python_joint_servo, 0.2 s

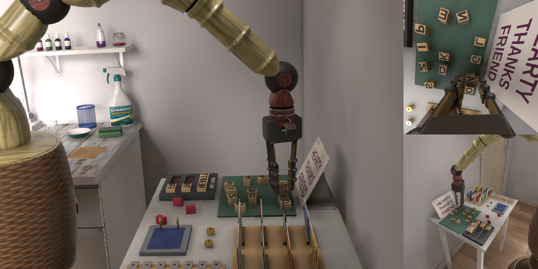R joints 14 46 22 66 0 45 -96, 725 -172 64, 0 0 -100, 99 -15 0, 30. Torso joints 238. Base. Camera 178 -1300 550, 27 92 -27, 95 -30 -6
arm.servo_j([0.246, 0.808, 0.392, 1.147, 0.006, 0.788, -1.675])
arm.gripper.move(0.030)
torso.move(0.238)
base.move(0.000, 0.000, 0.000)

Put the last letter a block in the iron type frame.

arm.servo_j([0.246, 0.819, 0.394, 1.141, 0.006, 0.781, -1.675])
